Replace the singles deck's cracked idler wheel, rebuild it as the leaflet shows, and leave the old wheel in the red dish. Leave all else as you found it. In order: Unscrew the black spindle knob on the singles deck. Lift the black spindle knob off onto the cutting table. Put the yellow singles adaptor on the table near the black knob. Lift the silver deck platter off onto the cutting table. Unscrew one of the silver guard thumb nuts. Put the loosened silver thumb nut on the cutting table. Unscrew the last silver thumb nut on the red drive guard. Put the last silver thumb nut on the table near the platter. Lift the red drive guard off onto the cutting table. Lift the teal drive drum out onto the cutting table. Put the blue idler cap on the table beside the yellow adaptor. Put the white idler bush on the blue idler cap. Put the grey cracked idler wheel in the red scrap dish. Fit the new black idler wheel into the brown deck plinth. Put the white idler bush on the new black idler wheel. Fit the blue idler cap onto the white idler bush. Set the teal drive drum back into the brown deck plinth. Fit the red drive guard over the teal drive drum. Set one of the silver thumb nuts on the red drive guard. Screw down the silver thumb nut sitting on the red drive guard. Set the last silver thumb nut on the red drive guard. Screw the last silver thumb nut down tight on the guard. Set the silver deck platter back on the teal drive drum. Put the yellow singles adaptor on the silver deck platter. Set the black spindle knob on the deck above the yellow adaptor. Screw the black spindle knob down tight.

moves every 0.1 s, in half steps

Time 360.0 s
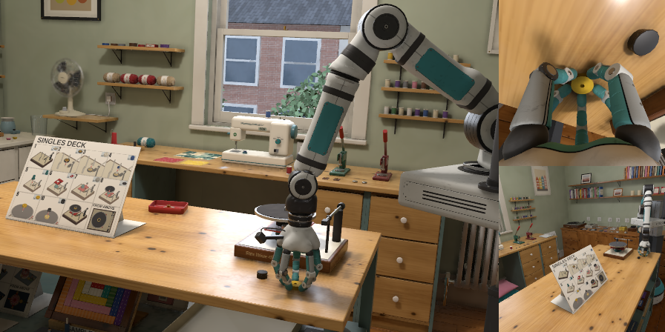C510 R539634581500600500564500577037t500474647i525492646m516522646r484521646l476492646e579477579

Rt500506497i491503496m494492496r506492496l509503496
Rt500510495i487504493m491488493r509488493l513505493
Rm492489494l512504494
Rr507490495
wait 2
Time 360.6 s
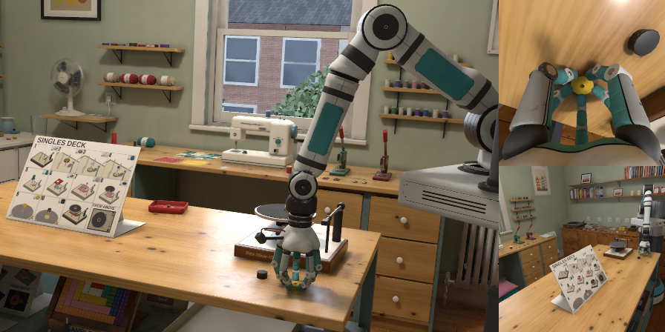C510 R539634581500600500564500577034t500475645i523492645m515521645r486520645l478492645e579477580

R502484501
R502466504
R501446517
R500434536
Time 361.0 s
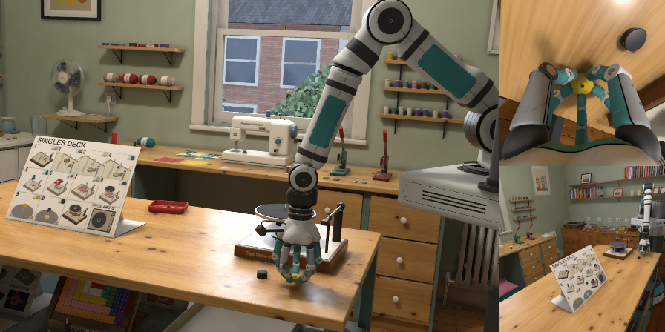C510 R539628582500600500564500577034t500475645i523493645m515521645r486520645l478492645e583473580

R499430555
R498430568
R497432577i489504495m494489494l510504495
R496436582
